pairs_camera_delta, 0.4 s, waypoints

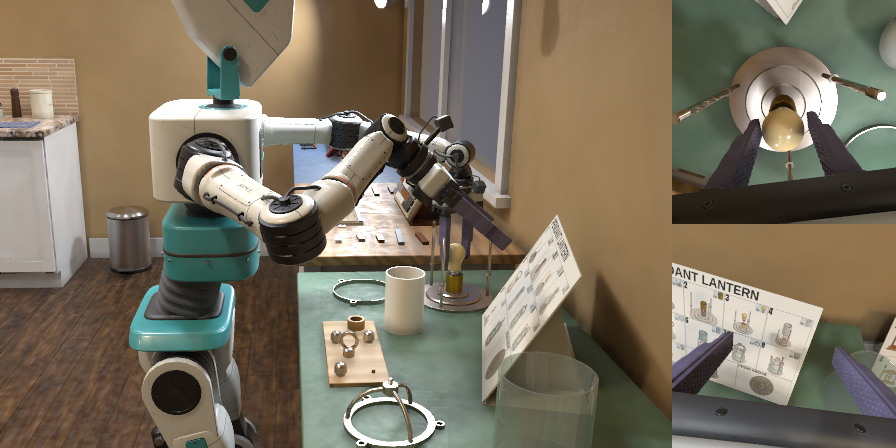R 281 10 1294, 76 62 18, 1 27 -96, 128. L 299 79 1823, -1 96 27, -84 14 -53, 59. Base. Camera 682, 1 -96 -27

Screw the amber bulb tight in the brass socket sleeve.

R: position x=+0 y=+0 z=+0 rotation rx=-0.3 ry=-0.1 rz=-0.1 | L: position x=-1 y=-1 z=+0 rotation rx=+0.4 ry=-47.2 rz=-13.2 | base forward=+0 left=+0 turn_left=+0.0
